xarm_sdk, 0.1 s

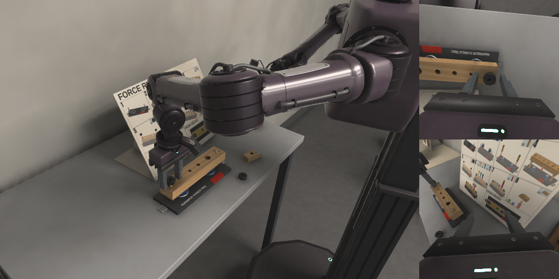R 439 -119 158, 67 47 -58, 57 -82 0, 70. L 487 263 90, 0 0 -100, 29 96 0, 49. Base. Camera 165 864 684, 28 -78 -55, -93 -37 5
right.set_servo_cartesian([438.5, -119.3, 158.4, 180.0, -54.9, 34.9])
right.set_gripper_position(543)
left.set_servo_cartesian([487.5, 262.9, 90.4, -179.7, 0.0, 163.0])
left.set_gripper_position(376)
base.move(0.0, 0.0, 0.0)

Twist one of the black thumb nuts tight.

right.set_servo_cartesian([438.7, -119.5, 158.2, 180.0, -54.9, 34.9])
left.set_servo_cartesian([488.4, 263.2, 90.7, -180.0, -0.4, 163.0])
left.set_gripper_position(67)
base.move(-0.2, -0.1, 0.0)
